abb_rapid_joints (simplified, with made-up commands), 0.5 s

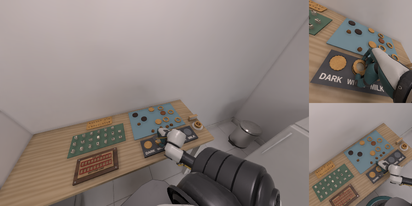R joints -31 32 132 4 -63 60, 319 -317 25, 12 21 -97, 87 -50 0, 32, tips 16 15 109, 16 79 109, 6 44 66, -10 41 59, -21 40 53. Torso joints 399. Base. Camera 60 -59 661, 58 -49 -65, -64 -77 0
MoveAbsJ [-31.0,31.8,131.9,3.8,-62.8,59.8], v10, fine, tool0;
g_MoveTo 31.8;
Set_thumb [15.7,14.6,108.7];
Set_index [15.6,79.2,108.9];
Set_middle [6.3,43.6,66.2];
Set_ring [-9.5,41.3,58.8];
Set_little [-21.2,40.0,53.5];
Set_torso [399.3];
Set_base [0.0,0.0,0.0];

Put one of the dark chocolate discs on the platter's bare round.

g_MoveTo 38.5;
Set_thumb [15.7,10.6,114.7];
Set_index [15.2,83.3,115.8];
Set_middle [6.3,43.5,72.4];
Set_ring [-10.0,41.3,62.1];
Set_little [-21.2,40.0,55.5];
